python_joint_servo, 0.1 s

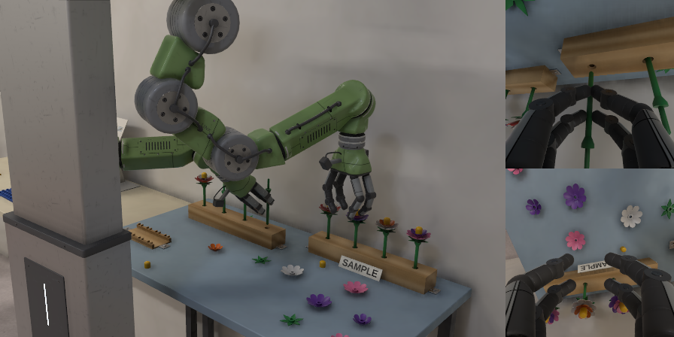R joints 27 -27 64 76 118 150 15, 391 -361 976, 0 0 -100, 24 97 0, 36, tips 18 -26 147, 18 26 147, -18 26 147, -18 -26 147. L joints -44 -31 44 79 142 61 106, 457 -65 895, 66 -24 -72, 32 95 -1, 0, tips 18 7 146, 18 -6 146, -18 -10 147, -18 10 147. Torso joints 815. Base. Camera -741 -971 1453, 75 59 -29, 62 -78 1
right.servo_j([0.480, -0.467, 1.124, 1.323, 2.063, 2.613, 0.254])
right.gripper.move(0.036)
right.move_thumb(0.018, -0.026, 0.147)
right.move_index(0.018, 0.026, 0.147)
right.move_middle(-0.018, 0.026, 0.147)
right.move_ring(-0.018, -0.026, 0.147)
left.servo_j([-0.767, -0.541, 0.764, 1.383, 2.483, 1.066, 1.848])
left.gripper.move(0.000)
left.move_thumb(0.018, 0.007, 0.146)
left.move_index(0.018, -0.006, 0.146)
left.move_middle(-0.018, -0.010, 0.147)
left.move_ring(-0.018, 0.010, 0.147)
torso.move(0.815)
base.move(0.000, 0.000, 0.000)

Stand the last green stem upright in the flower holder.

right.gripper.move(0.037)
right.move_thumb(0.018, -0.027, 0.147)
right.move_index(0.018, 0.027, 0.147)
right.move_ring(-0.018, -0.027, 0.147)
left.servo_j([-0.756, -0.536, 0.746, 1.374, 2.503, 1.032, 1.860])
left.move_thumb(0.018, 0.004, 0.145)
left.move_index(0.018, -0.002, 0.144)
left.move_middle(-0.018, -0.003, 0.144)
left.move_ring(-0.018, 0.002, 0.144)
